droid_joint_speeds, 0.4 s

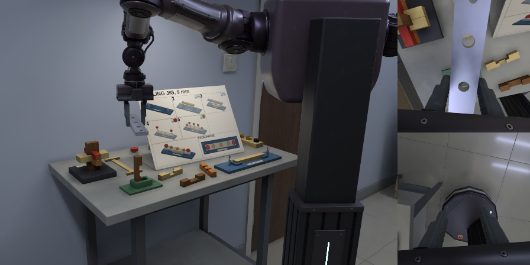R joints 111 68 -125 130 -73 -4 8, 344 -268 1002, 0 0 -100, -63 -78 0, 47. L joints 65 131 -80 125 -72 7 103, 181 522 1048, 0 0 -100, 27 -96 0, 38. Torso joints 834. Base. Camera -969 386 1322, 96 -6 -26, -5 -100 2

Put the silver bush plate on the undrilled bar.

[-0.01, 0.00, 0.00, -0.01, 0.01, 0.00, 0.00, 0.57, -0.04, -0.03, -0.20, 0.35, 0.23, -0.25, -0.07, 1.00, 0.002, 0.000, 0.000, 0.000]
